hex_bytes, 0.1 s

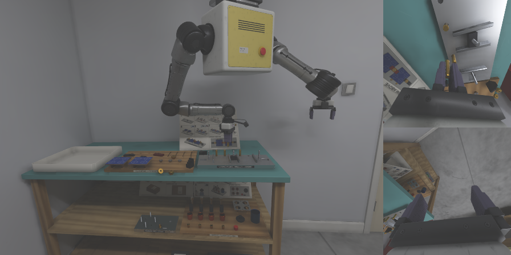R 781 190 1085, 0 100 0, 93 1 -37, 94. L 203 289 1023, 0 100 0, -51 0 -86, 11. Base. Camera 1228, -1 20 98, 100 4 0

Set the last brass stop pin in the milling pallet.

8008008008008008000009307898037FF7FE848FFA800800800
